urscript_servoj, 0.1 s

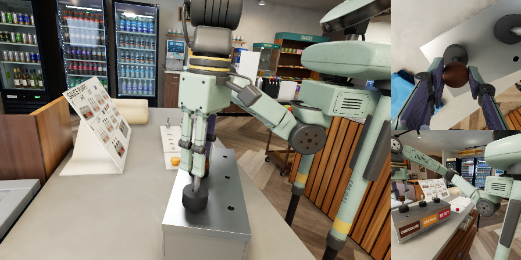R joints 5 117 -72 84 116 -108 121, 588 345 221, 1 1 -100, -55 -84 -2, 33. Torso joints 606. Base. Camera 607 688 397, -2 -94 -34, -100 -1 8
servoj([0.0822, 2.0399, -1.2622, 1.4668, 2.0218, -1.8790, 2.1137])
rq_move(185)
set_torso([0.606])
set_base([0.000, 0.000, 0.0000])

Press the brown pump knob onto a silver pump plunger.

servoj([0.0774, 2.0312, -1.2728, 1.4616, 2.0212, -1.8847, 2.1090])
rq_move(255)
set_torso([0.604])
